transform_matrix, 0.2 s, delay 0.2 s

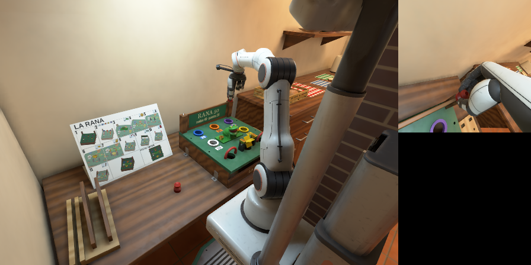R 650 -412 252, 1 0 -100, 65 -76 1, 17, tips 20 47 176, 33 82 177, 8 88 178, -14 58 82, -31 59 74. Base. Camera -142 527 705, 64 -56 -52, -63 -77 5
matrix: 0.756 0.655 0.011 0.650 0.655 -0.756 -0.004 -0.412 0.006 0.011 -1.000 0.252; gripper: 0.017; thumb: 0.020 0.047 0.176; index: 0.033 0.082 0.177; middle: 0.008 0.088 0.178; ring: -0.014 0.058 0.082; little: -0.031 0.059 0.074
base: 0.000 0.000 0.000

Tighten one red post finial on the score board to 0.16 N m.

matrix: 0.965 0.261 0.003 0.650 0.261 -0.965 0.001 -0.412 0.003 0.000 -1.000 0.253; gripper: 0.001; thumb: 0.026 0.085 0.160; index: 0.030 0.066 0.170; middle: 0.007 0.065 0.168; ring: -0.015 0.060 0.080; little: -0.031 0.059 0.073
